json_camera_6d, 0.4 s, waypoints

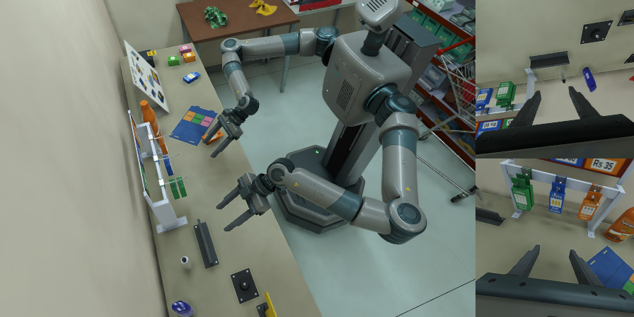R -124 -47 1226, -64 66 38, -46 -73 50, 76. L -44 195 924, -66 61 44, 35 76 -54, 72. Base. Camera 1093, 0 -58 -81
{"right": {"position": [-0.124, -0.047, 1.226], "rotation": [-0.612, -0.152, -0.776, -0.458, -0.732, 0.504], "gripper": 0.076}, "left": {"position": [-0.044, 0.195, 0.924], "rotation": [0.666, 0.209, 0.716, 0.346, 0.764, -0.545], "gripper": 0.072}, "base": [0.000, 0.000, 0.000]}

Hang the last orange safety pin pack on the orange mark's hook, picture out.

{"right": {"position": [-0.112, -0.146, 1.366], "rotation": [-0.661, 0.017, -0.750, -0.560, -0.676, 0.479], "gripper": 0.076}, "left": {"position": [-0.044, 0.195, 0.924], "rotation": [0.666, 0.209, 0.716, 0.346, 0.763, -0.546], "gripper": 0.072}, "base": [0.000, 0.000, 0.000]}
